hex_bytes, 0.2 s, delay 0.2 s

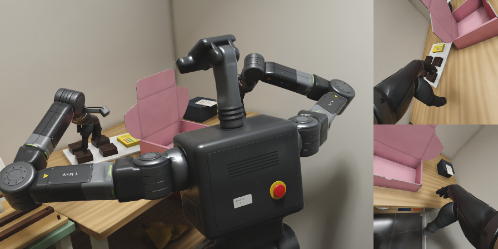R 140 558 1480, 0 100 0, -40 0 92, 96, tips 15 -12 123, 21 106 124, 4 106 125, -13 107 122, -28 104 102. L -365 565 1318, -14 99 7, -20 4 -98, 76, tips 15 -1 124, 24 -92 126, 6 -92 125, -10 -40 66, -21 -39 59. Base. Camera 701, -3 37 93, 100 8 0

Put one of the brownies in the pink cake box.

8048048018008008000008008008008008008008008008008008008008008008007FB7FF80480080080035E80080080080080080080080080080080080080080080092A73D822
